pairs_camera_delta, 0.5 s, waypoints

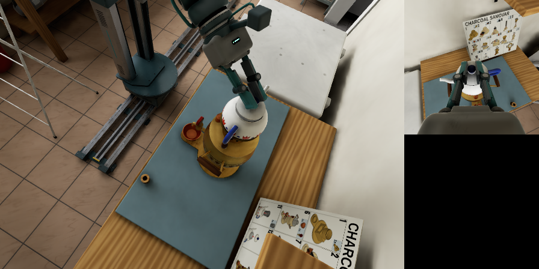R 102 -72 400, 52 80 30, -73 60 -34, 16. Camera 718, 11 -39 -91

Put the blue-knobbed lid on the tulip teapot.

position x=+0 y=+0 z=+1 rotation rx=+0.1 ry=-0.1 rz=+0.0 grip=+34
